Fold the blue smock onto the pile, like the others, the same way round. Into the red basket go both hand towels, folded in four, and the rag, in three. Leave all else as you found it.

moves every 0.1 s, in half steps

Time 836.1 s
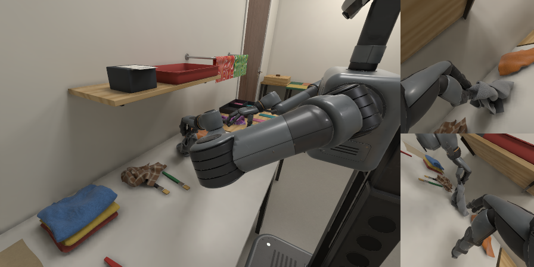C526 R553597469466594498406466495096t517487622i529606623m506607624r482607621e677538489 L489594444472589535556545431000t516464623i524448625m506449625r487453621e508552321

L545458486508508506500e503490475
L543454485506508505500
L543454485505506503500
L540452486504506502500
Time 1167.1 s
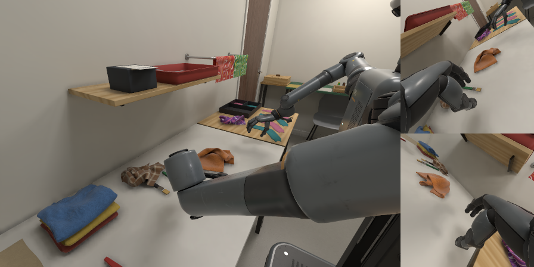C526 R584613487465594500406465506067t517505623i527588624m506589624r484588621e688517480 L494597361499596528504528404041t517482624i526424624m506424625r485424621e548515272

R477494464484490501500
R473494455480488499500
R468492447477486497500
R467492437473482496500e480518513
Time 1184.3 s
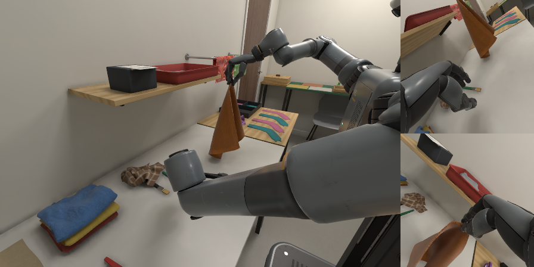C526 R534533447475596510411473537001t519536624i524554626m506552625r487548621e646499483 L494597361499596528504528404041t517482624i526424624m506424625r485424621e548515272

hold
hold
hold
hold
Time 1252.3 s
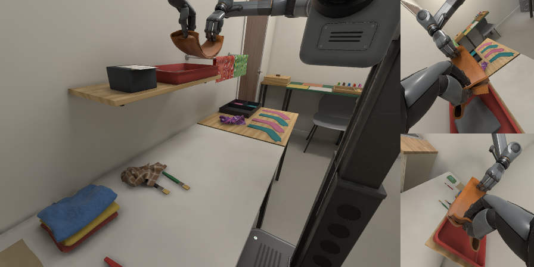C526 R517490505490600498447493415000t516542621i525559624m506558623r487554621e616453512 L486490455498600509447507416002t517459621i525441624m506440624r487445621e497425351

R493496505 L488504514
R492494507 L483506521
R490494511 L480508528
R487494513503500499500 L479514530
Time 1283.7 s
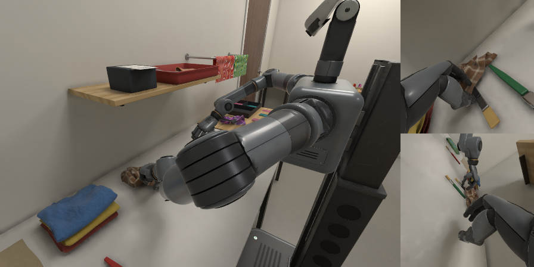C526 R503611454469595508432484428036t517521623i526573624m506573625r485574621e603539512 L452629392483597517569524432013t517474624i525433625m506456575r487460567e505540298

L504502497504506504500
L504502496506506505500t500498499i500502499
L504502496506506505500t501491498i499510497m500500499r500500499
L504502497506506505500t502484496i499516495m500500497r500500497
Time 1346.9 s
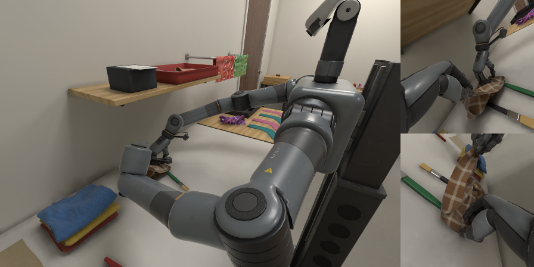C526 R451629429493600505425498434021t516528624i525566625m506565624r486563621e552562467 L448602390487591539527541413000t516458623i524448625m506452624r487452621e518556288

Rt501505500i499494500m500496501r500495500
Rt500505500i499493500m500496501r500495500
Rt500505500i499492499m500495500r500495500
R503512504t500505500i499491499m500494500r500495500
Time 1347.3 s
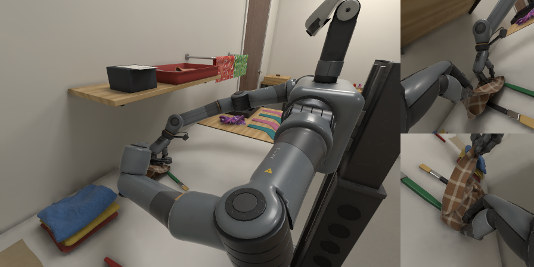C526 R451629428492600505425497434010t517533624i525560625m506560625r487557621e552562467 L448602390487591539527541413000t516458623i524448625m506452624r487452621e518556288

Rt500505500i499492499m500494500r500495500
Rt500505500i499494500m500494500r500495500
Rt500506500i499493500m500494500r500495500
Rt501507500i499492499m500494500r500495500
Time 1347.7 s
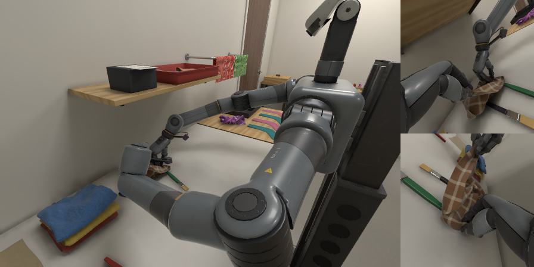C526 R451629429493600505425498434002t516536625i524555626m506554626r487551621e552562467 L448602390487591539527541413000t516458623i524448625m506452624r487452621e518556288

Rt501503499i499492498m500493499r500496500
Rt502519493i499487495m500493496
R501510503t505535484i498479491m500488493
Rt507546474i498473486m500485491
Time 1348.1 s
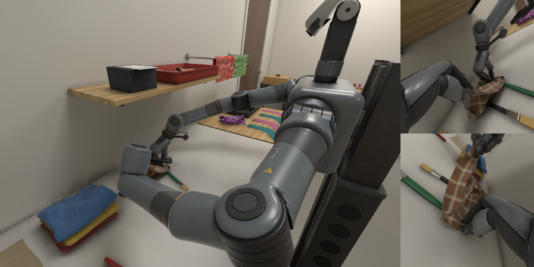C526 R451629429493600506425498434000t516537624i524551625m506552626r487548621e552561467 L448602390487591539527541413000t516458623i524448625m506452624r487452621e518557288

R501510503
hold
R501512503
hold
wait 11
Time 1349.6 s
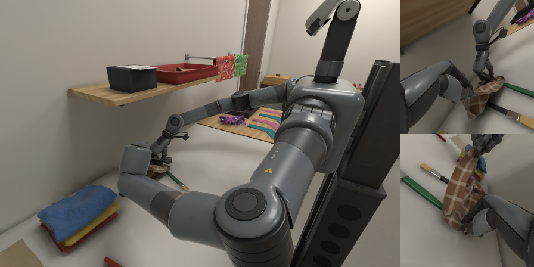C526 R451630429493600505425498434000t516538624i524550625m506552626r487548621e552562467 L448602390487591539527541413000t516458623i524448625m506452624r487452621e518556288

R502504501500500500500 L497500501502498501500
R502496501501500503500 L496498500
R502484501 L494496499503496504500
R503470499502502505500 L492494498504494506500
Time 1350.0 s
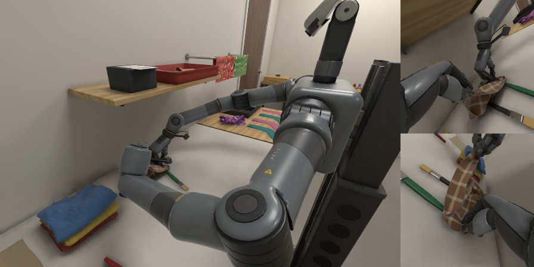C526 R451627429491599506425497434000t515538624i524550625m506552626r487548621e553560469 L447602390485590540529543414000t516458623i524448625m506452624r487452621e518557287

R504466497503504508500 L494494499504494506500
R505466498502506510500 L494494499504494506500
R506466501501510512500 L492494498504494506500
R508468502502512514500 L492494498504496506500
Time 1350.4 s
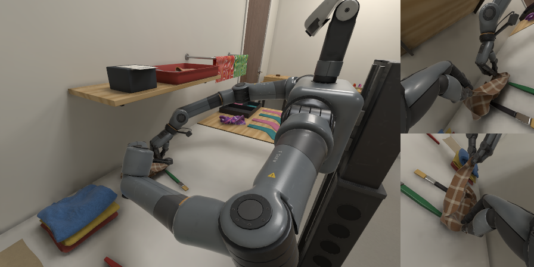C526 R452620429483598509421492439000t515538624i524550625m506552626r487548621e554553476 L445600390479588542530546417000t516458623i524447625m506452624r487452621e520558287

R508468502502512514500 L493494501504496506500
R511468501500510513500 L494494499504494504500
R512474499500508513500e498418504 L494496499503494504500e505508498
R515484492499506511500e487384476 L496496500503496504500
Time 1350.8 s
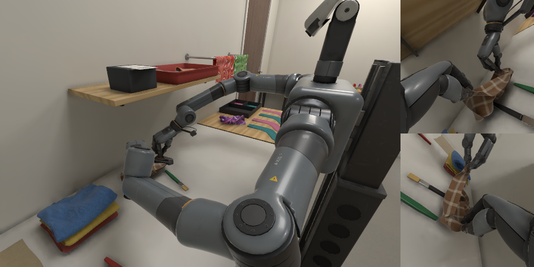C526 R454614429473596511419484444000t515538624i524550625m506552626r487548621e555540480 L444599390475587543531549419000t516458623i524447625m506452624r487452621e521560286

R512484499498508508500e481370444 L494496499503496504500
R512480512501512512500 L493496496502496505500
R512476526504516515500 L495494497504496506500
R519476520501514516500 L496492500504494506500
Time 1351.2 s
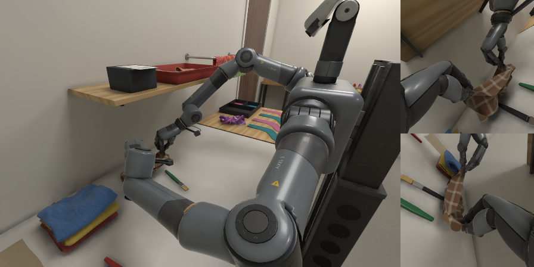C526 R456609431465593513416476451000t515539624i524550625m506552626r487548621e552514465 L442598390470585544532552421000t516458623i524447625m506452624r487452621e522562286

R521478521502516519500t509544475e503438435 L493494501504494504500
R517484520501514516500e505462462 L493494501504496504500
R513492515501510512500e504482491 L496498500503496504500
R508496506501504507500e503494504
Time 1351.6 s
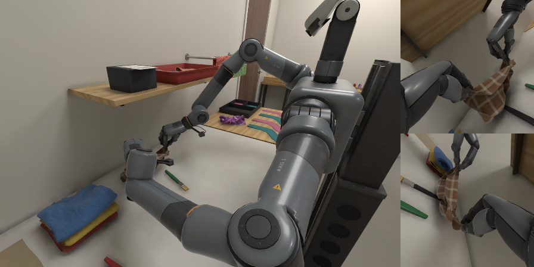C526 R459606434457589517415467458000t515539624i524550625m506552626r487548621e553504457 L440597390466583545533555423000t516458623i524447625m506452624r487452621e523564286

R503500504501502503500e501500503
Re500502500 L500500500
hold
hold
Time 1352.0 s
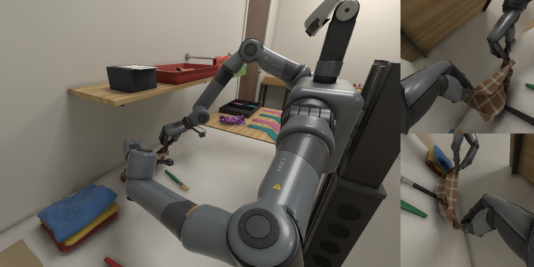C526 R460606434457588518415467458000t515539624i524550625m506552626r487548621e553504457 L440597390466583545533555423000t516458623i524447625m506452624r487452621e523564286

hold
hold
R504488502500504504500e505492503 L499490506503500504500
R507474504501508507500e511484505 L496482512504498504500
R510460507501510512500e516472503 L495472520508498506500
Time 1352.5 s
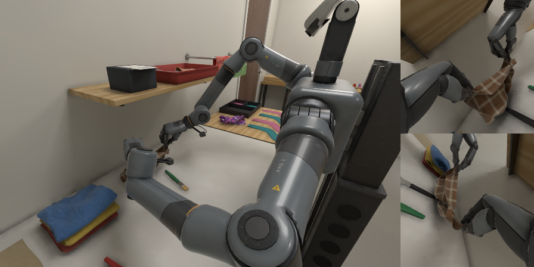C526 R460603435455587519415465461000t515539624i524550625m506552626r487548621e555503458 L440595391465582546533557424000t516458623i524447625m506452624r487452621e523564286

R515452510501512516500e519468503 L495464524511498510500
R517448515500516518500e522470513 L496464527513496511500
R518450518500516518500e524478523 L501466530514496512500
R521454521501516521500e522484528 L510468534513496509500
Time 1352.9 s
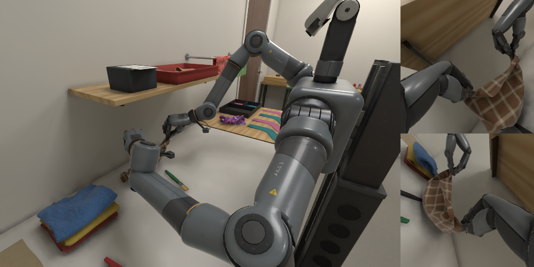C526 R463593438447581525417454469000t515539624i524550625m506552626r487548621e559496461 L439588397458574552530566431000t516458623i524447625m506452624r487452621e522569289

R524458528501518521500e521488530 L518472536510496507500
R527462531497518519500e523494540 L523476536508496506500
R529470537497514516500e526502551 L527480536506496505500
R529476541496512512500e529508559 L528482538504498504500
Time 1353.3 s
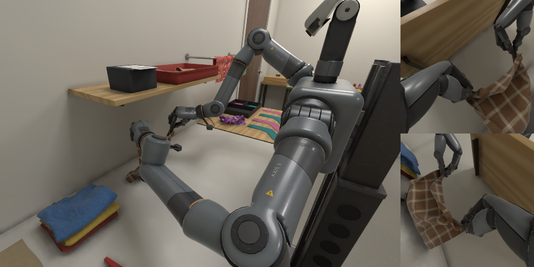C526 R469584445439573531421443480000t515539624i524550625m506552626r487548621e564495469 L443582405453569555529571436000t516458623i524447625m506452624r487452621e521569290

R530480544496510512500e533512563 L527484540504498504500
R531482546495508511500e536516562 L525486539504498504500
R531486546496508509500e539520561 L528488538505498503500
R531486546496508509500e544528564 L528490538505498503500
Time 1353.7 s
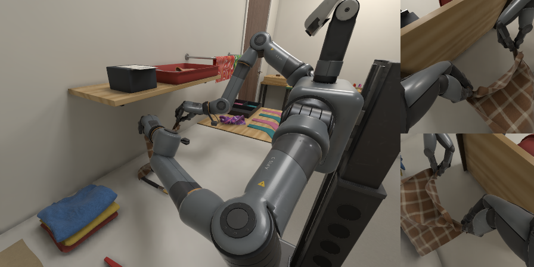C526 R475580455436570533424436487000t515539624i524550625m506552626r487548621e572498483 L449579413451566557528574439000t516458623i524447625m506452624r487452621e517566291

R532488545496508509500e548536566 L528492538503498504500
R532492547496508509500e550542565 L529494541503498504500
R532494547496508509500e554548562 L529494541504498502500
R532496547496508507500e560548559 L529496541
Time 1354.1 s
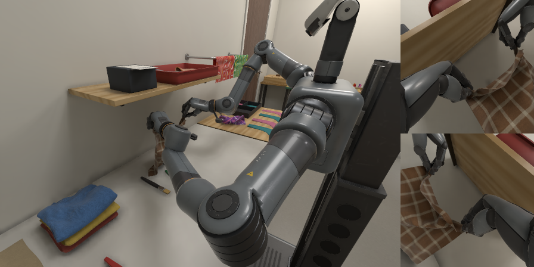C526 R482578465434567534428431494000t515539624i524550625m506552626r487548621e584507497 L455578422448563558527576441000t515455622i524448625m506450625r487452621e512563295

R533496545496508504500e566544552 L530498539501500498500
R533496545494506504500e568540543 L529498537t508466479
R536498545495504502500e570538534 L533498536m500516490
R538498545495504502500e569532527 L533498536499498497500
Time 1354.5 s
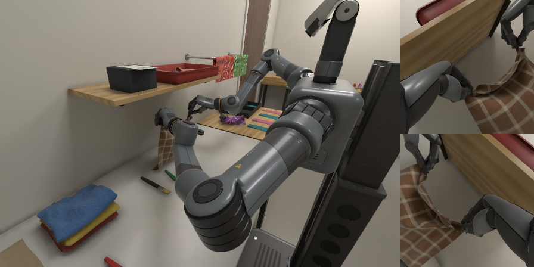C526 R490577475434566535429429500000t514539624i524550625m506552626r487548621e598515506 L462577430449563558528576442000t514453621i524448625m506448627r487452621e507563300

R539498544495506502500e569528523 L533498536m500517490
R539498544495506502500e566526515 L533498536
R538498541495504502500 L533498536501500498500
R538498541494504504500 L534498535
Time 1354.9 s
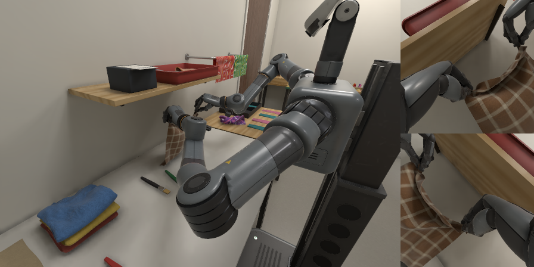C526 R498577484434567535430429505000t514539624i524550625m506552626r487548621e613520510 L469577438449564558530576442000t514452621i524448625m506447627r487452621e503565306

R538498541495506502500 L535498533
R532500534495504502500 L529498528501498498500
R522500522497504501500 L520500519
R510500512 L509500509
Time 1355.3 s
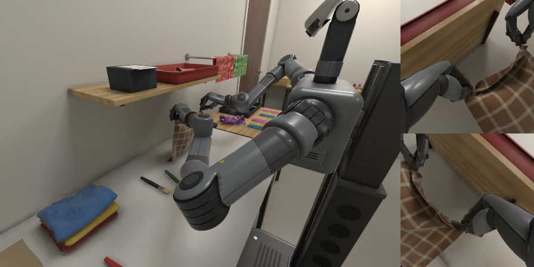C526 R505577491434567535431428510000t514539624i524550625m506552626r487548621e623521510 L475577444449564557531576442000t513452621i524449624m506447627r487452621e501569312

R503500504 L501500503
hold
hold
hold
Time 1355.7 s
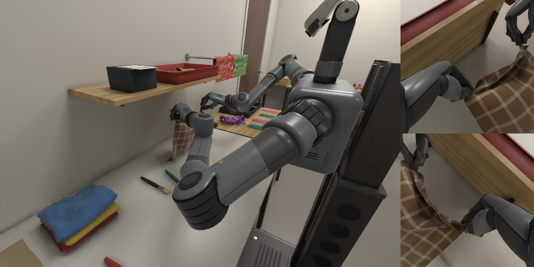C526 R505577492435567535431428510000t514539624i524550625m506552626r487548621e624521510 L475577444449564558531576442000t513451621i524449624m506446628r487452621e501569313

hold
hold
hold
Lt510470481
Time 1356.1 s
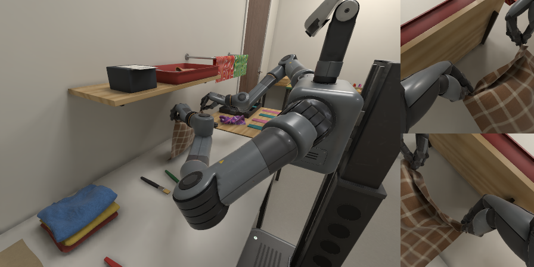C526 R505577492435567535431428510000t514539624i524550625m506552626r487548621e624521510 L475577444449564558531576442000t512449620i524453623m506444628r487452621e501569313

hold
Li499517490
hold
hold
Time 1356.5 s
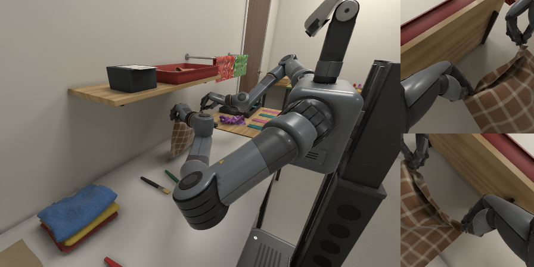C526 R505577492435567535431428510000t514539624i524550625m506552626r487548621e624521510 L475577444449564558531576442000t512448619i523456621m506443629r487452621e501569313

hold
Li499512493
hold
hold
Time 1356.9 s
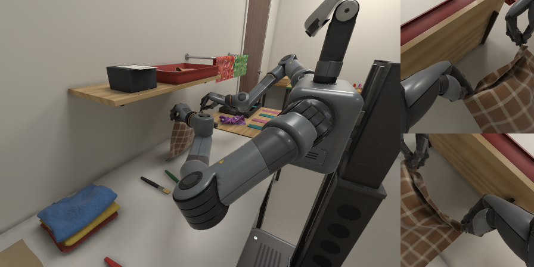C526 R505577492435567535431428510000t514539624i524550625m506552626r487548621e624521510 L475577444449564557531576442000t511448619i523459620m506443629r487452621e501569313

Lt511473483
hold
hold
hold
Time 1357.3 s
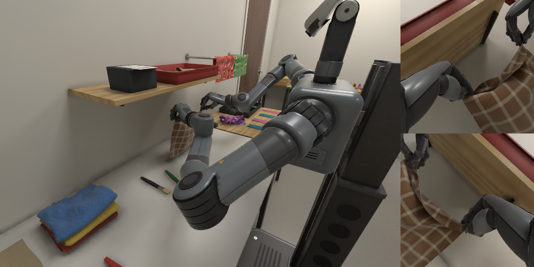C526 R505577492435567535431428510000t514539624i524550625m506552626r487548621e624521510 L475577444449564558531576442000t511447619i523459620m506443629r487452621e501569313

hold
hold
hold
hold
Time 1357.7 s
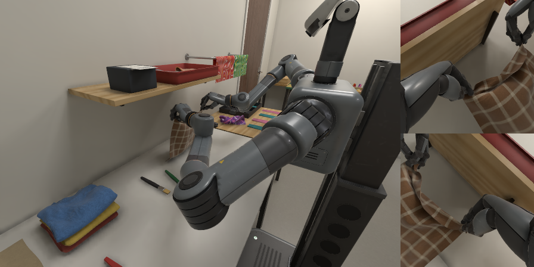C526 R505577492435567535431428510000t514539624i524550625m506552626r487548621e624521510 L475577444449564558531576442000t511446618i523463618m506441629r487452621e501569313

Lm500524487
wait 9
R500500500e496494500
Re493490501 Le502492501
R500500500e492490503 L500502500e503490499
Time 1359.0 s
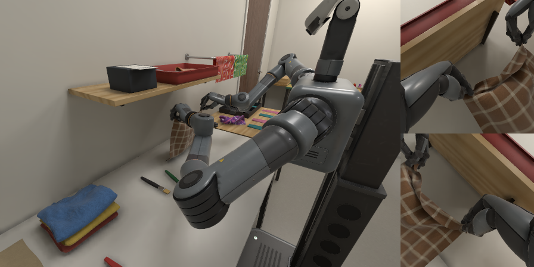C526 R505577492435567535431428510000t514539624i524550625m506552626r487548621e623520510 L475577444449564557531576442000t511446618i523463618m506441629r487452621e501568313

Re490488502 Le504492500
Re487484503 Le507492499
Re485482504 Le509488500
Re482480505 Le509486500
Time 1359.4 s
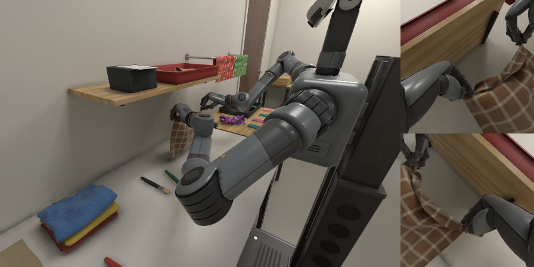C526 R505577492435567535431428510000t514539624i524550625m506552626r487548621e621517511 L475577444449564557531576443000t511446618i523463618m506441629r487452621e502566313

Re480480504 Le512484499
R501502498e479478505 L503502499e513484500
Re478476505 Le513482500
Re479476503 Le513482502
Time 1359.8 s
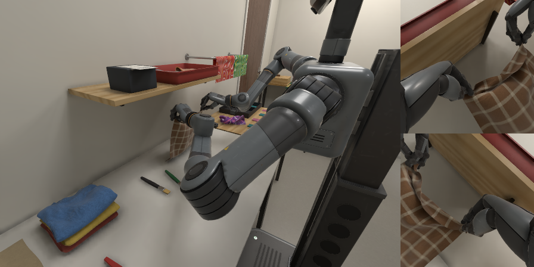C526 R505577492435567535431428510000t514539624i524550625m506552626r487548621e616512511 L475577444449564557531576442000t511446618i523463618m506441629r487452621e505563313

Re479478503 Le513482502
Re480480504 Le513480502
Re479480501 Le514480503
Re479480501 Le514480503
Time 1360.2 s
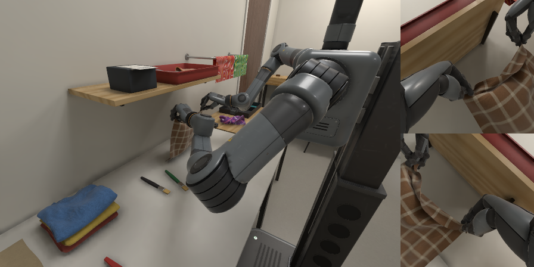C526 R505577492435567535431428510000t514539624i524550625m506552626r487548621e611508512 L475577444449564557531576442000t511446618i523463618m506441629r487452621e508559313

Re479480501 Le514478503
Re479480501 Le512476504
R503500499e480482499 Le512476504
Re483482498 Le512476504
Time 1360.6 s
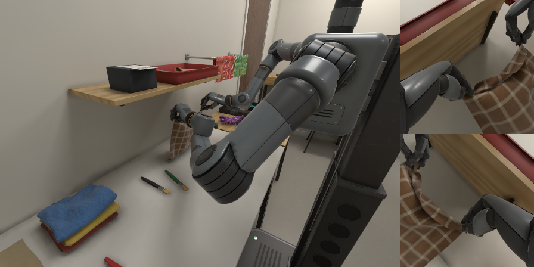C526 R505577492435567535431428510000t514539624i524550625m506552626r487548621e607504512 L475577444449564557531576442000t511446618i523463618m506441629r487452621e510554314

Re485484499 L500498500e509478504
R500498500e487488498 Le507482504
Re492490498 Le505486503
hold
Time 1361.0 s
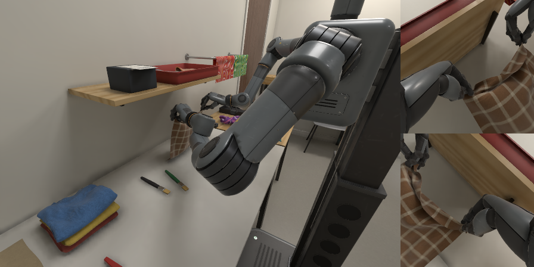C526 R505577492435567535431428510000t514539624i524550625m506552626r487548621e604501512 L475577444449564557531576442000t511446618i523463618m506441629r487452621e512550315

Re496494500 Le502490501
hold
hold
hold
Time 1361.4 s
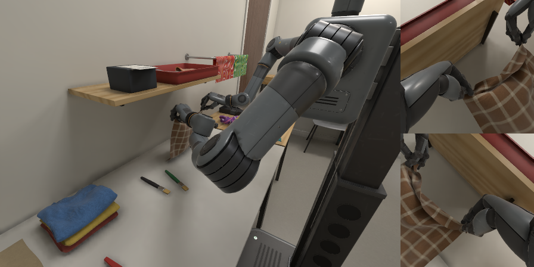C526 R505577492435567535431428510000t514539624i524550625m506552626r487548621e603500512 L475577444449564557531576442000t511446618i523463618m506441629r487452621e512549315

hold
hold
R507502495496500498500 L508498493499500497500
R516508490496498496500t508538480i498478489m500487493e521508503 L517500488496502496500t510480488i500504498m500522488
R527512486495498493500t507534484i498480491m500488494e527510504 L528506480495502493500t509484491i500502499m500521489
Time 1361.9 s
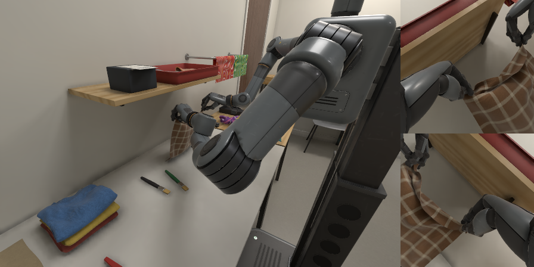C526 R507578491436569534430429511000t515539624i524550625m506552626r487548621e605501512 L477577443451566557532574441000t511446618i523463618m506441629r487452621e513548314

R533516483494500490500t506531486i499482492m500489495e525508503 L536508477494502490500t508486493i500501500m500520490
R537518480494500490500t506529488i499483493m500490495e530510503 L538508477492502489500t508488495i500500501m500519491
R534520481494500490500t505528488i499484493e528512503 L537510476492502489500t508490496i500499501
R533520483492498489500t505527489i499485493e524508501 L537514476493500488500t508491496m500518491
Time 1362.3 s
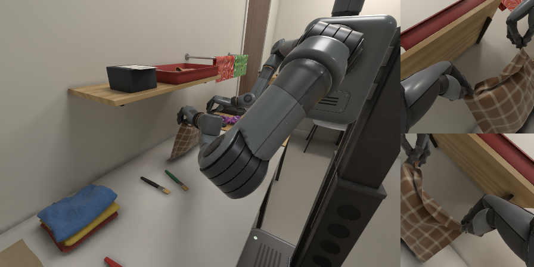C526 R514582487441575530425435514000t514539624i524550625m506552626r487548621e611503513 L485579438457572554536569437000t511446619i523461620m506441630r487452621e514546309

R532522480492498489500i499485494 L535514475493500488500i500499500
R534522481492500489500t505526490i499485494 L537516476490502488500t507492496
R534524481493500488500t505525491m500491496 L536518477490502488500t507492497
R531522482491498487500 L535518479491502487500i500498501
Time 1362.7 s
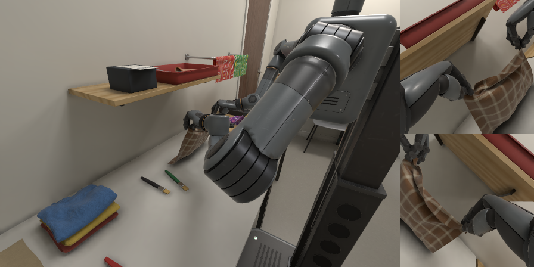C526 R522587483447581525420443517000t514539624i524550625m506552626r487548621e615504513 L493583433464579549542561433000t511446618i523462619m506441630r487452621e515543305

R531524482491498487500i499486494 L533522478491502487500t507493497
R532524485492500485500 L532524480491502487500
R532526485492500485500e521508499 L532524480491502487500e498486490
R531526482491500487500 L529526481491502487500
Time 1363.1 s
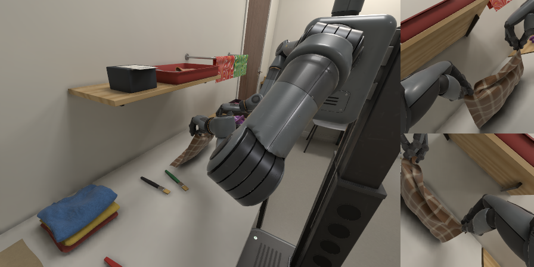C526 R529593479456588519414453520000t514539625i524550625m506552626r487548621e618504513 L500589428473586544546552428000t511446618i523462619m506441630r487452621e516541302

R530526484491500487500 L529526481491502487500
R528526485492500485500 L529530481489502486500
R529528483492498485500 L527530482491502487500
R529530483491498487500 L527530482491502487500
